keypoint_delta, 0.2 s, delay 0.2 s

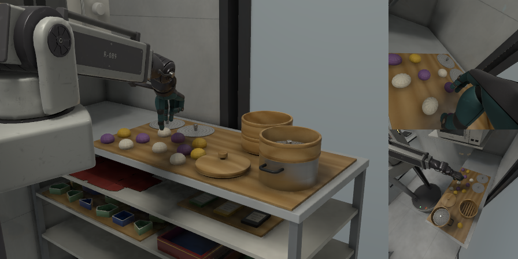R -101 411 1360, -6 99 8, 23 -7 97, 58, tips 15 11 122, 24 83 123, 6 84 123, -9 32 79, -18 32 70. Base. Camera 523, -1 31 95, 100 2 0

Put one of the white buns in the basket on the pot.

R479535509498501496498500505t500500500i500500500r500500499l501500500 B500500500
